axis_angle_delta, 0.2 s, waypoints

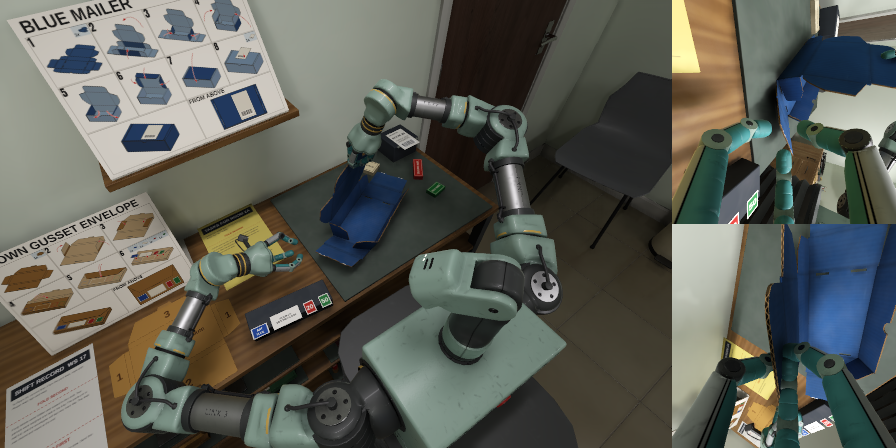R 592 -163 233, 31 21 -93, -95 10 -29, 4, tips 0 -9 146, 13 -3 147, 7 2 141. L 495 105 112, 9 -89 -46, 50 -36 79, 33, tips 0 25 146, 21 -12 146, -21 -12 146. Base. Camera -42 234 862, 57 -29 -77, -52 -85 -6

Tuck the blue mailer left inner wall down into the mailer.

right position: 0.1 0.1 0.0; rotation: -0.09 0.20 -0.98 7.2; gripper: 4.2; thumb: 0.0 2.8 -2.1; index: -4.2 -1.4 -3.7; middle: 2.3 -2.0 -3.0
left position: 0.8 -0.3 1.8; rotation: 0.25 0.74 0.62 23.9; gripper: 3.3; thumb: 0.0 0.0 0.0; index: 0.0 0.0 0.0; middle: 0.0 0.0 0.0
base: 0.0 0.0 0.0
